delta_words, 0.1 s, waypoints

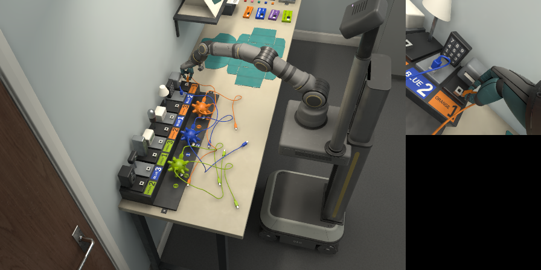R -168 1369 1521, -1 100 -5, -96 1 28, 1, tips 12 30 105, 13 51 106, 6 37 56. Base. Camera 1491, -5 77 64, 100 7 0

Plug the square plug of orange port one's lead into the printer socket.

R up 2 away 2 ccw 1 close 1t502515495i502485494m500501499 B500499500
